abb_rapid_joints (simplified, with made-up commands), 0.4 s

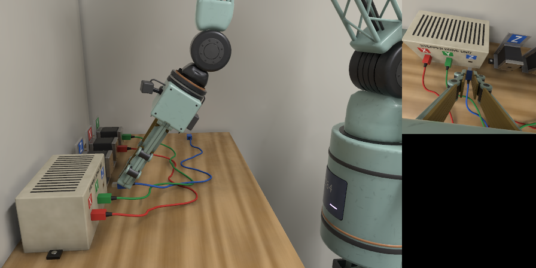R joints -13 34 141 15 -28 -2, 691 106 73, 55 0 -84, 0 -100 0, 17. Torso joints 155. Base. Camera 598 881 413, -9 -95 -30, -100 9 0
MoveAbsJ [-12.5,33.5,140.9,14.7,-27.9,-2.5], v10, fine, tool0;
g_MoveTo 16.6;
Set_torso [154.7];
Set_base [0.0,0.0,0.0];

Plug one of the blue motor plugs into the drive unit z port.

MoveAbsJ [-12.4,33.6,140.0,14.9,-27.0,-2.8], v20, fine, tool0;
g_MoveTo 0.0;
